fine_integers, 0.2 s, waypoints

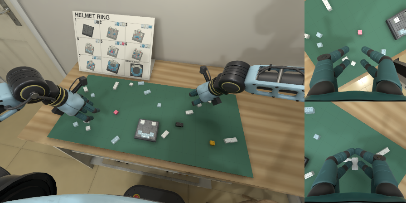R 516 -112 888, 36 21 -91, 52 -85 1, 0, tips 19 -7 130, 19 6 130, -19 13 131, -19 -15 131. L 367 296 909, 32 -20 -93, -53 -85 0, 27, tips 19 22 131, 19 -21 131, -19 -21 131, -19 21 131. Base. Head 10 53. Camera 125 14 1354, 59 10 -80, 17 -98 0
51584,-11185,88810,-28573,-8114,-6233,0,1856,-686,13016,1857,643,13010,-1857,1319,13099,-1857,-1482,13119,36671,29564,90889,28675,-8182,5551,2698,1858,2176,13086,1857,-2142,13126,-1857,-2142,13126,-1857,2145,13125,0,0,0,1749,9320

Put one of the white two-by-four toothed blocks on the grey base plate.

48397,-4640,88810,-26143,-12364,-5998,0,1856,-522,12945,1857,317,12864,-1857,824,12927,-1857,-1015,12896,36712,29628,90903,28635,-8306,5559,2733,1858,2158,13132,1857,-2179,13134,-1857,-2179,13134,-1857,2182,13134,-12,-19,-1,1769,9319
